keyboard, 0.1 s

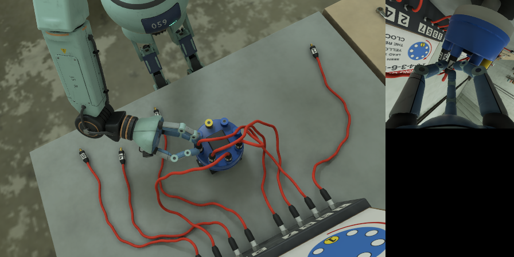R -62 621 176, 95 19 -24, 26 -10 96, 14, tips 0 -13 148, 11 10 147, -11 12 147. Base. Camera 784, -10 94 33, 99 11 0

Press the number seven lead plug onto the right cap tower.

> thumb 0 -18 7 index 6 6 3 middle -7 4 3
